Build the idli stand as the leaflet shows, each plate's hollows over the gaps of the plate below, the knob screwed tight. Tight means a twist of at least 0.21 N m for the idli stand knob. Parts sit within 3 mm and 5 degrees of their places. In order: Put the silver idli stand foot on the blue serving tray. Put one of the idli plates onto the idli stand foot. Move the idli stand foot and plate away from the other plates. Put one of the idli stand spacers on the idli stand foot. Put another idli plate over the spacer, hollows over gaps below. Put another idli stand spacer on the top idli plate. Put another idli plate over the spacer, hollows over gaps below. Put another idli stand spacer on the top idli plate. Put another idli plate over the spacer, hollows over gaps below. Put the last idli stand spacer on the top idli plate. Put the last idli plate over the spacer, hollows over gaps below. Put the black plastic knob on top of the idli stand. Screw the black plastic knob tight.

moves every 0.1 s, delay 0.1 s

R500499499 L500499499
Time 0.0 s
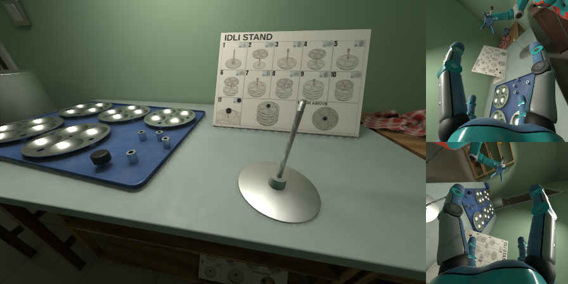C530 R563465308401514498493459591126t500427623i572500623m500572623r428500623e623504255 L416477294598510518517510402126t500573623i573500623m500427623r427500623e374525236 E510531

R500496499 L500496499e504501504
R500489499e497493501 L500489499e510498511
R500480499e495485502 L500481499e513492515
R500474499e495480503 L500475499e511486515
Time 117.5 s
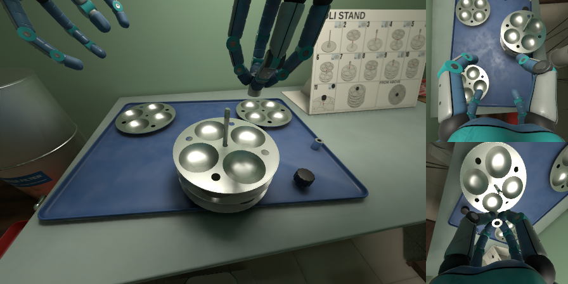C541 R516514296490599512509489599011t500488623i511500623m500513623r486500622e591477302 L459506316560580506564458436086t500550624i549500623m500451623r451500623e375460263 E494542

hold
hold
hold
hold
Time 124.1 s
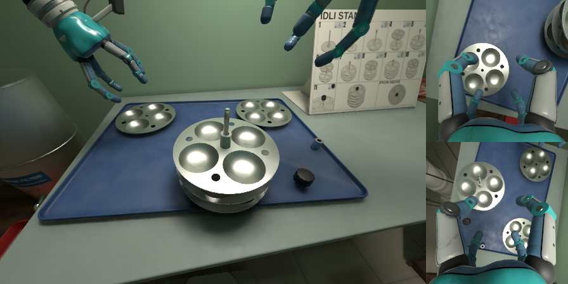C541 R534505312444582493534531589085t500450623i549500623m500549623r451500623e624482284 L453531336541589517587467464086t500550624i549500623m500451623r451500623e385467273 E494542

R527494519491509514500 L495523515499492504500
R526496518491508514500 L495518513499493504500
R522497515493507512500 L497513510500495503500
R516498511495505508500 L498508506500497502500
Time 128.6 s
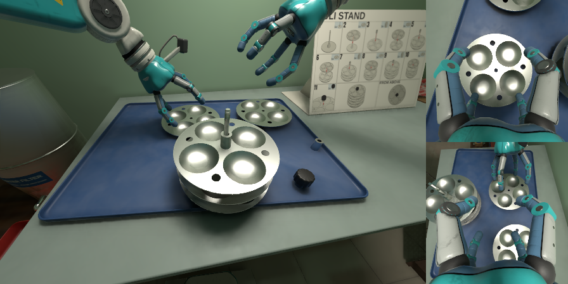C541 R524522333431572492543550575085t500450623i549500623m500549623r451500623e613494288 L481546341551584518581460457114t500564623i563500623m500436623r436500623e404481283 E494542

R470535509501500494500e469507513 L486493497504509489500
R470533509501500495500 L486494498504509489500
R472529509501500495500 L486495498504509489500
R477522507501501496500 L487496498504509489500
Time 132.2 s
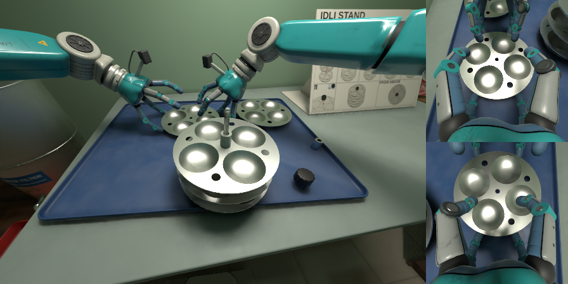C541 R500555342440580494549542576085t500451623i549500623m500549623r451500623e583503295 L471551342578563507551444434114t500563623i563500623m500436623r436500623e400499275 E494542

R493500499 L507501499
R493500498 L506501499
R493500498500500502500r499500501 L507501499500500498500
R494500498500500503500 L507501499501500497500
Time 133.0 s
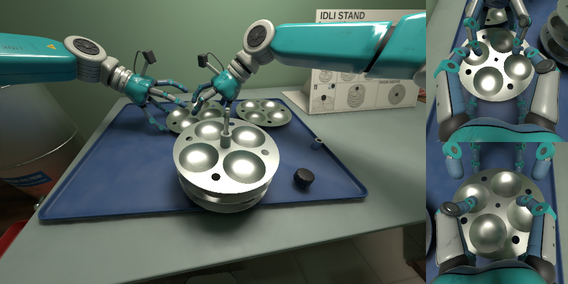C541 R496554342436577494547545576086t500451623i549500623m500550623r451500623e581505294 L475550342581558508548442434115t500563623i563500623m500435623r435500623e402501275 E494542

R496500498499500506500 L504500499500500494500r501500500
R497499498500500503500m500499500 L504499499500500497500m500500499
R498497499 L502497499m500500499
R501494499501500499500 L500494498500500501500
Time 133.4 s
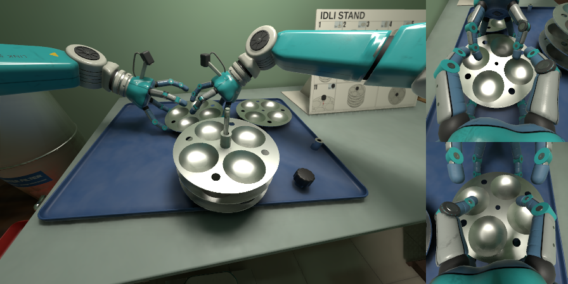C541 R495554342430571493543550575085t500451623i549500623m500549623r451500623e581507293 L476550342585552508543439433115t500564623i563500623m500436623r436500623e403504273 E494542

R502490499501500496500 L498489498500500504500
R503486499501500494500r500500499 L497485499500500506500m500501501
R503480499501500493500 L497481499499500507500
R503476500501500492500r501500500e503479510 L498478499499500508500
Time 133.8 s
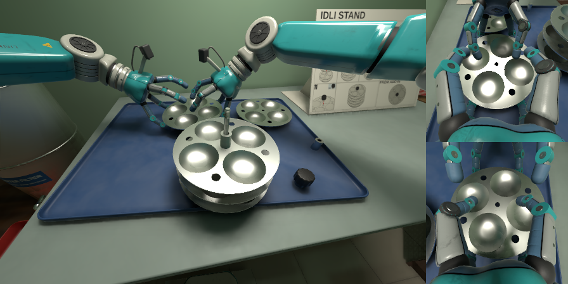C541 R495551342434575494545547576085t500451623i549500623m500549623r450500624e582504294 L476547342583556508546441433115t500564623i563500623m500436622r436500623e401501274 E494542

R501476499500500494500 L499477499499500506500r501500501
R500479499500500498500 L499478499
R500484499 L500483499
R500487499 L500487499
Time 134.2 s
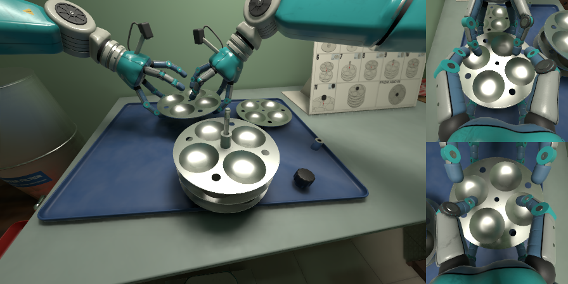C541 R496542342440580494549542576085t500451623i549500623m500549623r450500623e583497298 L475538342578562507551444434114t500564623i563500623m500436623r436500623e398493276 E494542

R500492499
Lr502500500
hold
hold
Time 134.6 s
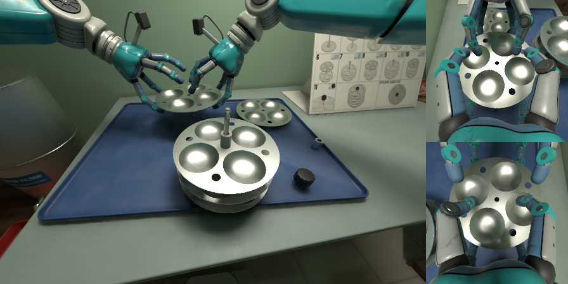C541 R496539342440580494549543576085t500451623i549500623m500549623r450500623e584496298 L475535342578562507551444434114t500564623i563500623m500436623r437500623e397491276 E494542

Rm500500501
Rm500501500
Rm500499500
Rm500499500
R500497499m500499500 L500496499r500500499
R500488499 L500487499r500500499
R500476499 L500477499r499500500
R500465498 L500466499r500500501e493479503
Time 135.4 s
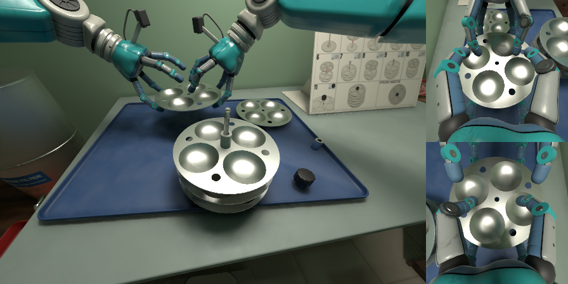C541 R496537342440580494549543576085t500451623i549500623m500550623r450500623e584495298 L475533342578562507551444434114t500564623i563500623m500436623r437500623e397490276 E494542

R500459497 L501459497r500500501
R503458490500500501500 L504457490501501501500
R508462481 L508462481
R513474471e526491496 L513474471
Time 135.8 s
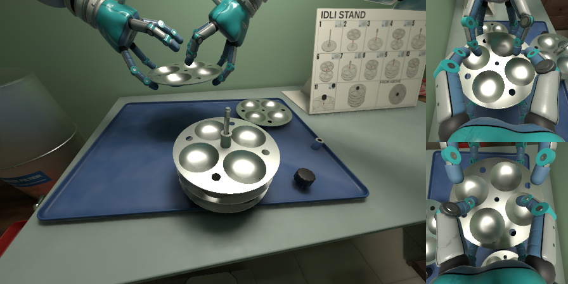C541 R497521340439579494549543576085t500451623i549500623m500550623r450500623e587488300 L475517340578562507551445434114t500564623i563500623m500436623r436500623e393481277 E494542

R516486463 L517486463r501500500
R518496459500500501500 L518495459
R519500458 L519498458
R518501459m500499499 L519500458500500501500r501500500
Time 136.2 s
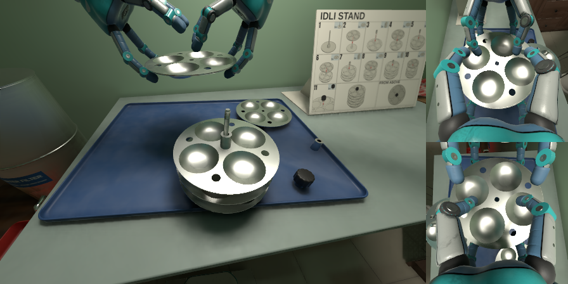C541 R503514326439579495549543576085t500451623i549500623m500550623r450500623e599488297 L482511326577563507551445433114t500563623i563500623m500436623r436500623e387476274 E494542

R518500459r501500499 L518500458
R518500459 L518500459
R517500461 L517499461
R515500466m500500501 L515499466e503490503
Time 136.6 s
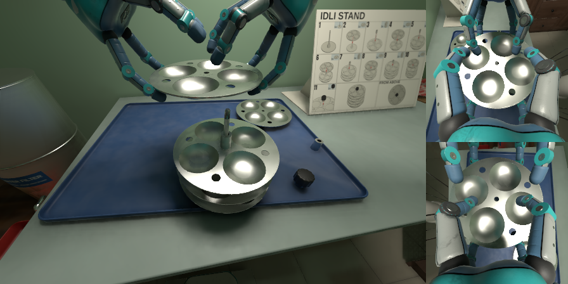C541 R511515308438579495549543576085t500451623i549500623m500549622r451500623e612490291 L490511308577564508551446433114t500563623i563500623m500436623r436500623e385472273 E494542

R512500472 L512500471
R510502478 L509501478
R507503484r500500501 L508503484
R504506490 L505506490
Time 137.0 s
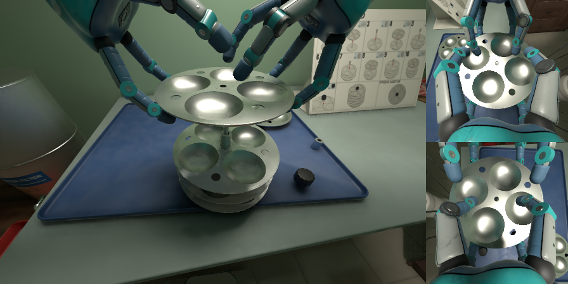C541 R517515296438578495548543576085t500451623i549500623m500549623r451500622e619490285 L496511296577563508551446433114t500563623i563500623m500436623r436500623e386469274 E494542

R502508496 L502508495
R500508498 L500508498
R500506499 L500507499
R500503499
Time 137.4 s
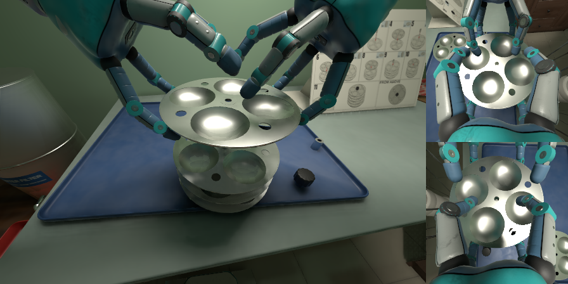C541 R518519293438578495548543576085t500451623i549500623m500549623r450500623e621492283 L497515294577564507551446433114t500563623i563500623m500436623r436500623e386471274 E494542

Lr500500501
hold
hold
Lr501500500
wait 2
R500500500m500499499 L501500499
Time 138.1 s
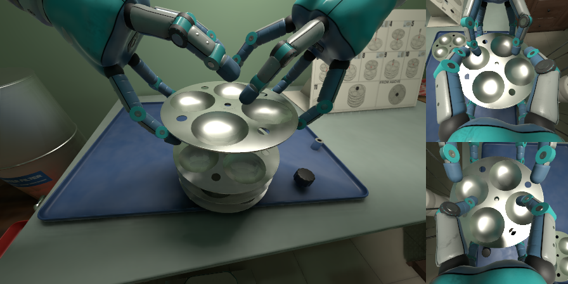C541 R518520293438578495548543576085t500451623i549500623m500549623r450500623e621493283 L497516294577564507551446433114t500563623i563500623m500436623r436500623e386472274 E494542

R500502500r502500499 L501502499
R500503499 L500503499
R500503499 L500503499
R500503499r501500500 L500503499
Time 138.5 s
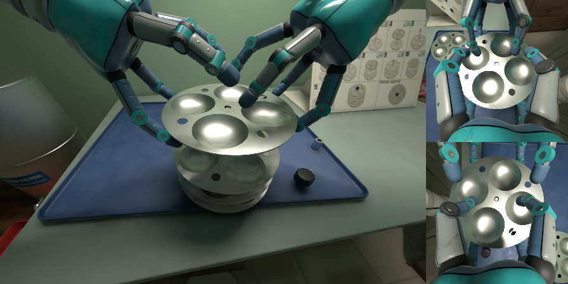C541 R518521294438578495548543576085t500451623i549500623m500549622r451500623e621493283 L497517294577564507551446433114t500563623i563500623m500436623r436500623e387473274 E494542

R500503499m500501501 L501503499
hold
Rr500500501
Lr501500500
Rm500499500
Lr501500499
Lm500501500
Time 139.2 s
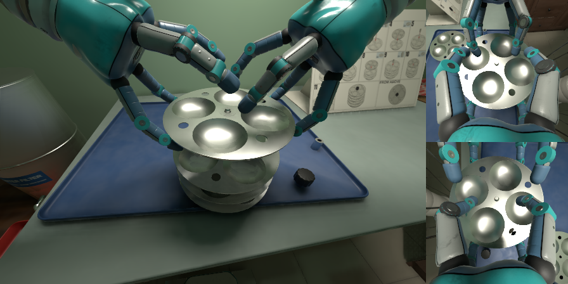C541 R518523293438578495548543576086t500451623i549500623m500550623r450500623e621494282 L497519294577564507551446433114t500563623i563500623m500436623r437500623e387474274 E494542

hold
Rm500499500r502500500
R500500499 L500500499
R500509499 L500509499
R500518499 L500518499r500500501
R500519499 L500518499r499500501
R501514500 L500514499
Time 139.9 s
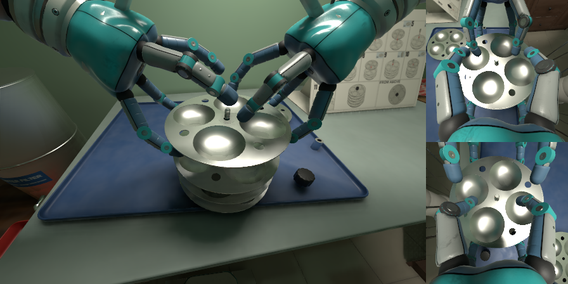C541 R518527293438578495548543576085t500451623i549500623m500550623r451500623e621496281 L497523294577564507551446434114t500564623i563500623m500436623r437500622e387477274 E494542

R501509499 L500509499
R501506499 L500506499
R503503500 L497502499
R507500500r501500500 L493500499
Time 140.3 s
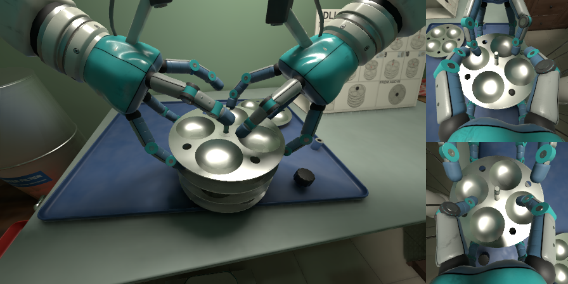C541 R518532293438578495548543576085t500451623i549500623m500549623r451500623e621499279 L497528293577564507551446433114t500564623i563500623m500436623r436500623e387481273 E494542

R510499500r499500500 L490499499
R511498500 L489498498m500499500e492492495
R511498500 L489498498
R511497500 L489497499
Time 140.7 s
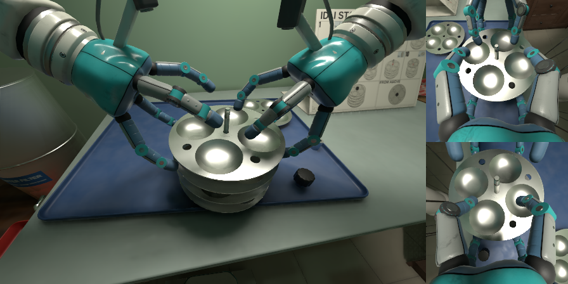C541 R522532294438578495548543576085t500451623i549500623m500549623r451500623e624498277 L493528293577564507551446433114t500564623i563500623m500437623r436500623e384479271 E494542

R512495500 L489495498
R511492500 L489493498
R507494500 L493494498
L497497499
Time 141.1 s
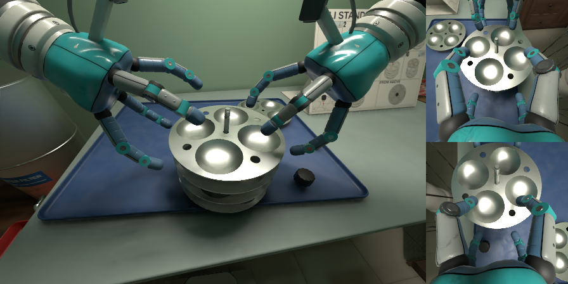C541 R527531294438578495548543576085t500451623i549500623m500549623r451500623e628495275 L489527293577564508551446433115t500564623i563500623m500436623r436500623e381476268 E494542

hold
hold
R509496502501504496500t500504500i496500500m500496500r504500500 L496494499
R518494506502508492500t500512500i488500500m500488500r512500500 L491488499
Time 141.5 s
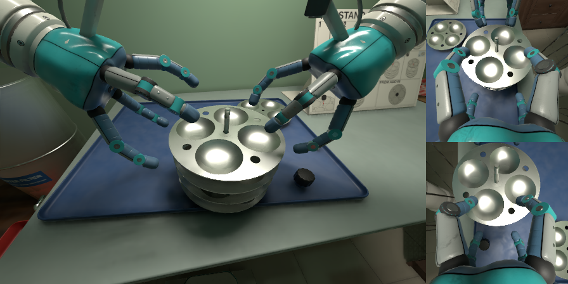C541 R527530294438578495548543576085t500451623i549500623m500549623r451500623e629495274 L488526293577564507551446433115t500564623i563500623m500436623r436500623e380475268 E494542

R523494507503510489500m500488500r512500500 L487485500
R524496508504510487500t500512500i488500500m500488500r512500500 L486484502
R524500509504511487500t500512500i488500500m500488500r512500500e505483501 L485484507499500499500
R524504508503511487500t500504500i496500499m500497499r503500499 L484484512
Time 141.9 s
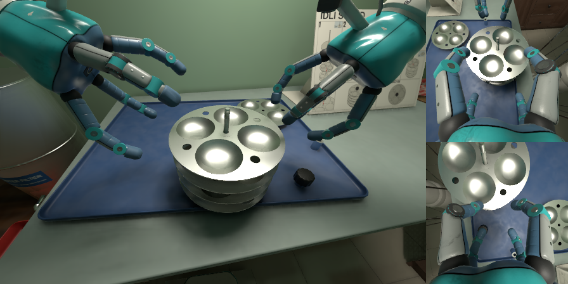C541 R537529298451587506564531570061t500463623i538500623m500538623r463500623e632488274 L483521293577564508551446433115t500564623i563500623m500436623r436500623e376471264 E494542

R525507508503511487500t500510497i484500495m500484495r516500495 L482481517
R524509508504510487500t500503500i496500500m500496500r504500500 L481478520
R523511508504510487500t500503501i497500501m500497501r503500501 L480476521500500499500
R522513507503511487500t500508498i488500497m500489497r511500497 L480474521
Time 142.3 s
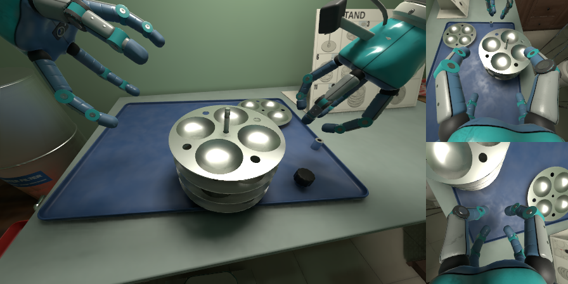C541 R548532302470594517579514560038t500473622i525500621m500525621r475500621e633484274 L475513300577563507551445434115t500564623i563500623m500436623r436500623e372468260 E494542

R521515507504511487500t500522490i469500484m500470484r530500484 L479477521
R520516507504511487500t500498501i503500501m500503501r497500501 L480482521
R520517507503511487500i513500505 L482488519
R518517507503510487500 L484493517500499499500
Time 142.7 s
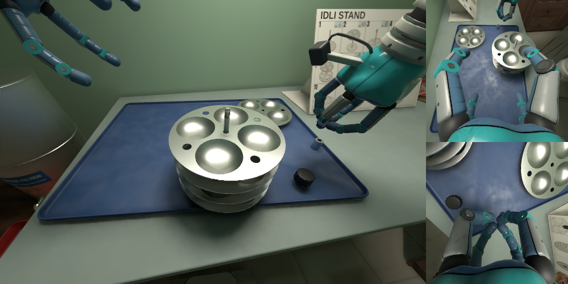C541 R558539306492597525589495546010t500486618i509500616m500510616r491500616e632486275 L466504310578562507550444434115t500564623i563500623m500436623r436500623e371467258 E494542

R515514505503508489500 L488497512
R510509503502506493500m500503501r497500501 L492498507
R506504501501503496500 L497498503
hold
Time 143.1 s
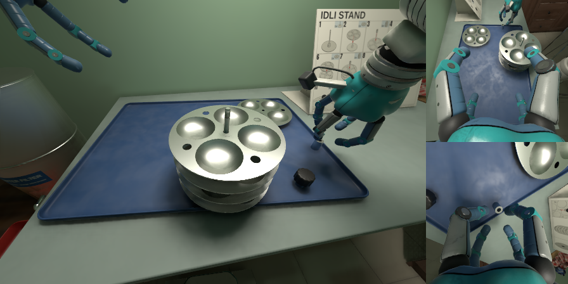C541 R565546308511595528592480534040t500473623i526500623m500527623r474500623e629490276 L460502315578562507550444434115t500564623i563500623m500436623r436500623e371467258 E494542

R500499499 L500499500
hold
hold
hold
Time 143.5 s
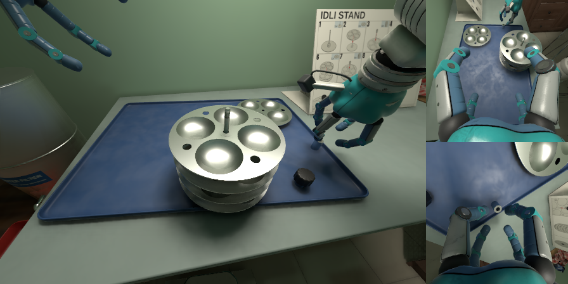C541 R565546309512595528592478534040t500473623i526500623m500527623r473500623e629490276 L460502316578562507550444434115t500564623i563500623m500436623r436500623e371468258 E494542

R499508503t500506500i495500500m500495500r505500500
R499518506
R500520507t500506500i495500500m500495500r505500500
R501516505t500506500i495500500m500495500r505500500
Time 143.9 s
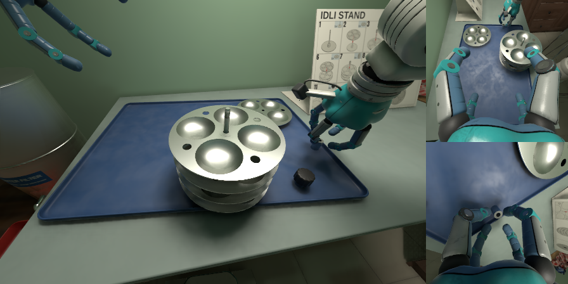C541 R565552310512595528592478534032t500478623i523500623m500523623r477500623e628492276 L460502316578562507550444434115t500564623i563500623m500436623r436500623e371468258 E494542

R501510503t500506500i495500500m500495500r505500500
R501505501t500506500i495500500m500495500r506500500
Rt500506500i495500500m500494500r506500500
Rt500506500i495500500m500494500r506500500
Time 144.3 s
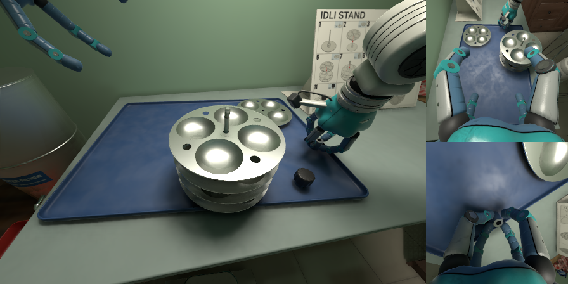C541 R565556312512595528592478534019t500485624i517500623m500518623r483500624e627495276 L460502316578562507550444434115t500564623i563500623m500436623r436500623e371467258 E494542

Rt500506500i495500500m500494500r506500500
Rt500500499i495500500m500499499r501500499
Rt500504498i497500499m500494498r505500498
Rt500509496i491500495m500487494r511500495
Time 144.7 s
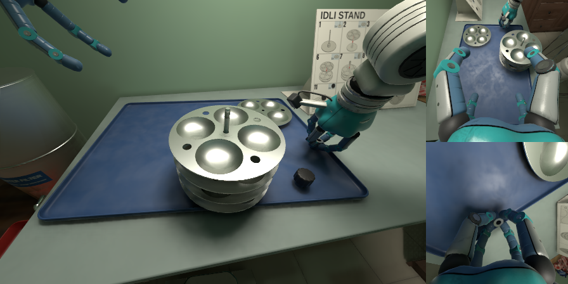C541 R565556312512595528592478534016t500487624i514500624m500517624r485500624e627495276 L460502316578562507550444434115t500564623i563500623m500436623r436500623e371468258 E494542

R501498499t500513493i486500491m500482490r517500491
R500491499t500513493i484500491m500480489r519500490e501492503
R499481499r518500490e501489504
R495471499500498500500i486500492e500487506
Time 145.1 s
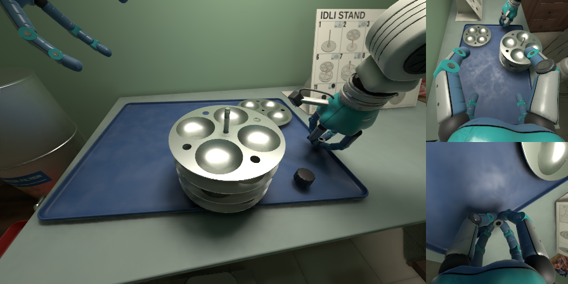C541 R565554312512595528592478534012t500490623i512500622m500516624r487500623e628494276 L460502316578562507550444434115t500564623i563500623m500436623r436500623e371468258 E494542

R490466496500495500500e497486509
R481469494500489500500
R473475492500483500500
R470477490500481500500
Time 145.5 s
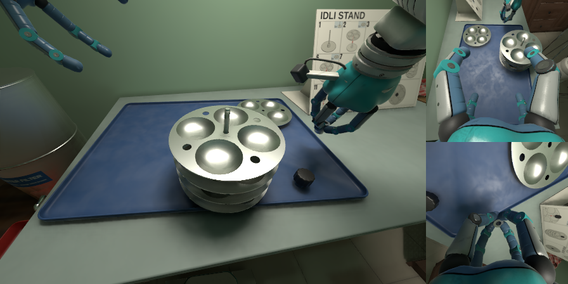C541 R559541310508595530587478544012t500490623i512500622m500516624r487500623e626488280 L460502316578562507550444434115t500564623i563500623m500436623r436500623e371468258 E494542

R471476490500481500500
R471474491500481500500
R471473491500481500500
R472473491500481500500
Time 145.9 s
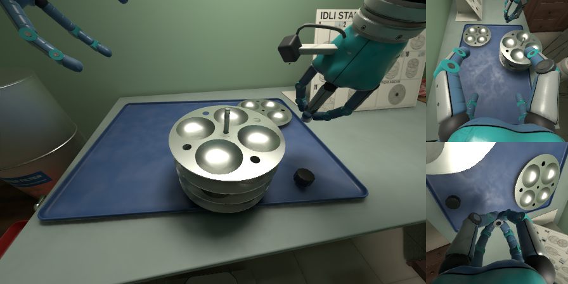C541 R546531306500595531571478567012t500490623i512500622m500516624r487500623e620486287 L460502316578562507550444434115t500564623i563500623m500436623r436500623e371468258 E494542

R472473491499481500500
R473473491499481500500e480485515
R472474492500481500500e479484515
R471478492500481500500
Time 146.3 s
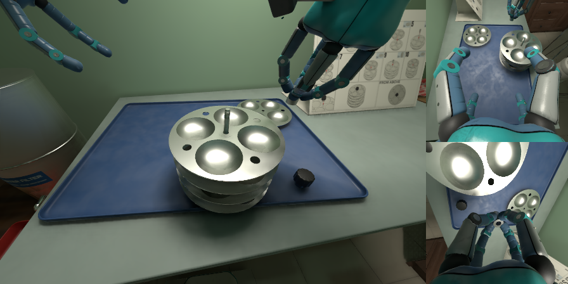C541 R534520303491595530548478585012t500490623i512500622m500516624r487500623e611480294 L460502316578562507550444434115t500564623i563500623m500436623r436500623e371468258 E494542

R470482491500481500500
R469489490500481500500i486501493m499480489r518501490
R470495490500482500500i486501493m499480489r518501490
R475499492500486500500t500511494i486501493m499480489r518501490
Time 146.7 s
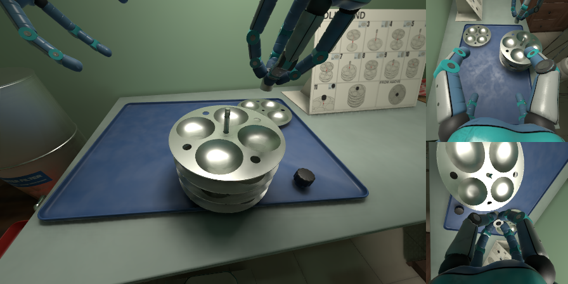C541 R520514299483595526522478595012t500490623i512500622m500516624r487500623e601476299 L460502316578562507550444434115t500564623i563500623m500436623r436500623e371468258 E494542

R482501495500490500500i486501492m499480489r517501490
R490501497500494501500i486502492m499480489r517501490
Ri486502492m499480489r517502490
Ri486502492m499480489r517502490
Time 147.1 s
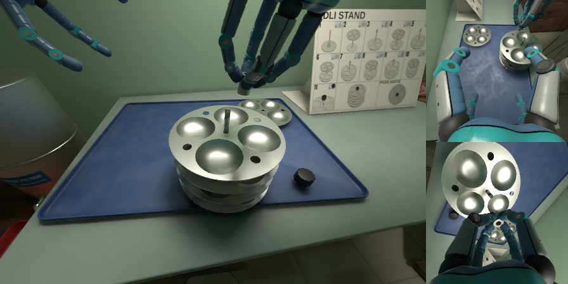C541 R514514297479595523510478597012t500490623i512500623m500516624r487500623e594477301 L460502316578562507550444434115t500564623i563500623m500436623r436500623e371468258 E494542

Ri486502492m499480489r517502490
Ri486502492m499480489r517502490
Ri486502492m499480489r517502490
Ri486502492m499480489r517502490
Ri486502493m499480489r517502490
Ri486502493m499480489r517502490
Ri486502493m499480489r517502490
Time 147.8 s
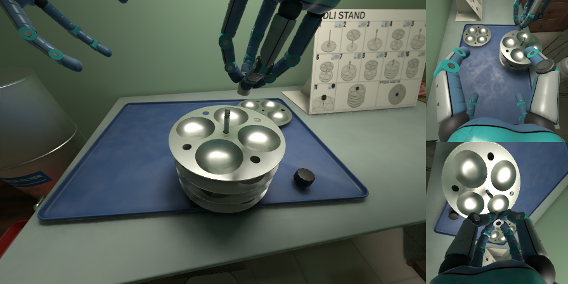C541 R514514297479595523510478597012t500490623i512500623m500516624r487500623e594477301 L460502316578562507550444434115t500564623i563500623m500436623r436500623e371468258 E494542

R499498498500500499500i486502492m499480489r517502490
R492500492499500496500i486502492m499480489r517502490
R485501486497500494500i486502492m499480489r517502490
R484501485497500494500i486502492m499480489r517502490
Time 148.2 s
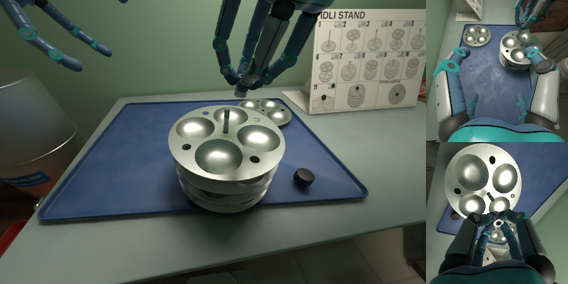C541 R512515295483596522509479597012t500490623i512500623m500516624r487500623e591477302 L460502316578562507550444434115t500564623i563500623m500436623r436500623e370468258 E494542

R488501488498500495500i486502492m499480489r517502490e478488505
R494502493i486503492m499480488r517502490e489487503
R498501498i486503492m499480488r517503490e497491501
R500502499i486503492m499480488r517503490e500496500
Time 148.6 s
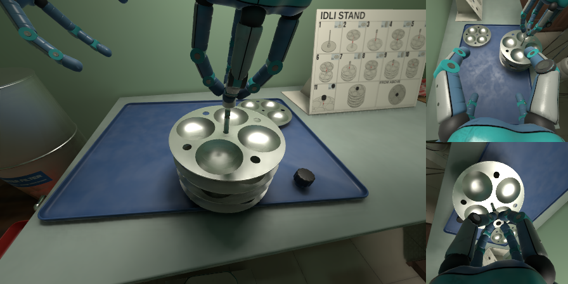C541 R507516291489597519508481598012t500490623i512500623m500516624r487500623e582473304 L460502316578562507550444434115t500564623i563500623m500436623r436500623e371468258 E494542

R501502499i486503492m499480489r517503490
R500501499500500500500i486503492m499480489r517503490
R500501499i486503492m499480489r517503490
R500501499i486503492m499480489r517503490
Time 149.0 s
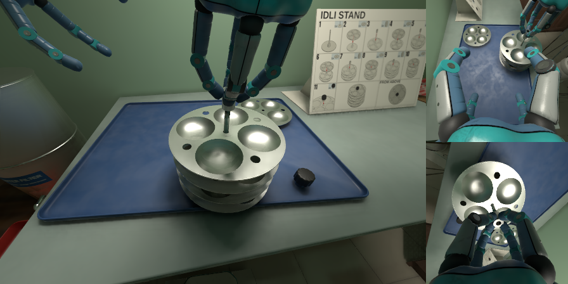C541 R507517291489597519508481598012t500490623i512500622m500515624r487500623e582472304 L460502316578562507550444434115t500564623i563500623m500436623r436500623e371468258 E494542

R500501499i486503492m499480489r517503490
Ri486503492m499480489r517503490
Ri486503492m499480489r517503490
Ri486503492m499480489r517503490
Ri486503493m499480489r517503490
Ri486503493m499480489r517503490
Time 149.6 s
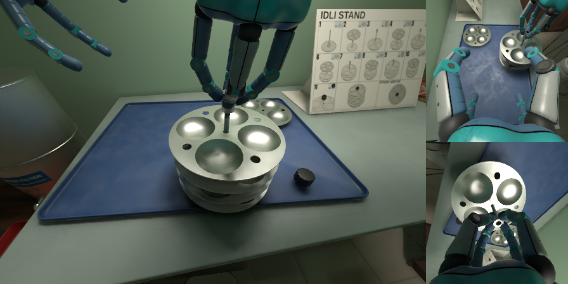C541 R507518291489597519508481598012t500490623i512500622m500515624r487500623e582473304 L460502316578562507550444434115t500564623i563500623m500436623r436500623e371467258 E494542

Ri486503493m499480489r517503490
R500500499t500510495i487503493m499481490r516503491
R500505500t500508496i489503494m499483491r514503492
R500511500t500507496i490503495m499484492r513503493
